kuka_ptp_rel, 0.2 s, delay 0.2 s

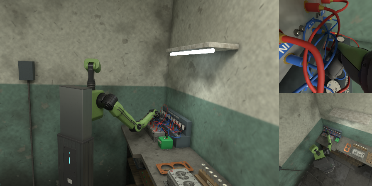R joints 37 19 72 -46 -54, 731 -405 927, 42 -75 -51, 87 50 -1, 0, tips 17 37 107, 18 59 110, 7 45 63, -10 44 55. Torso joints 666. Base. Camera -1016 -1001 1513, 87 46 -16, 48 -88 5

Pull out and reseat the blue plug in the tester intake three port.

PTP_REL {A1 0.04, A2 -0.03, A3 -0.10, A4 0.04, A5 -0.04}
GRIP(15.8)
SET_thumb({thumb_x -1.3, thumb_y -9.0, thumb_z 2.1})
SET_index({index_x -0.6, index_y 8.5, index_z 1.7})
SET_middle({middle_x 0.0, middle_y -2.4, middle_z 3.6})
SET_ring({ring_x 0.1, ring_y 0.6, ring_z 2.9})
